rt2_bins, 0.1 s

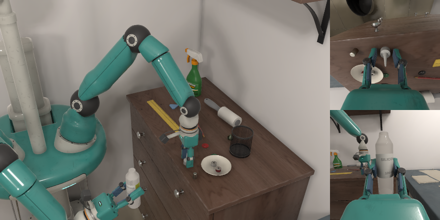R 500 234 125, 1 91 42, 100 0 -1, 37. L 351 490 21, 0 0 -100, -99 14 0, 42. Camera 1227 1 899, -76 35 -55, 42 91 0

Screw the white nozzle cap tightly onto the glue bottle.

0 128 128 128 128 128 128 175 128 128 128 128 128 128 144
